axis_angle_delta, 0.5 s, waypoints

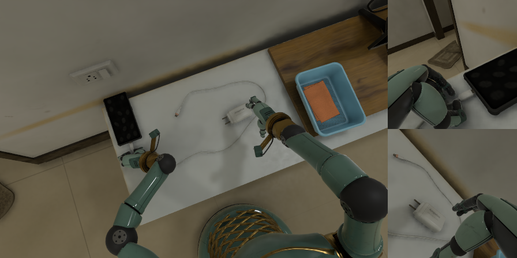R 439 -136 98, 0 0 -100, 100 0 0, 81, tips 13 -10 103, 18 89 104, 3 90 105. L 501 249 -2, 47 0 -88, 0 -100 0, 4, tips 15 -27 91, 15 -51 92, 6 -36 62. Camera 306 102 917, 20 -7 -98, -36 -93 -1

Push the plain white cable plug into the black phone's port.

right position: 0.0 0.0 0.0; rotation: 0.76 0.63 -0.17 0.1
left position: 0.0 0.0 0.0; gripper: 0.0; thumb: 0.0 -0.5 0.0; index: 0.1 0.8 0.0; middle: 0.0 0.0 -0.1
